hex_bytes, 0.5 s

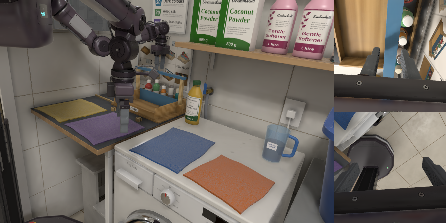R -112 280 650, -1 100 0, 27 0 -96, 110. L -26 232 1346, 0 100 0, 63 0 77, 36. Base. Camera 1321, 3 35 94, 100 -8 0

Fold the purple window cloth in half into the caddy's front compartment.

78978286F7FB7FA4D81E575D46575C53D7CD9B0958800800800
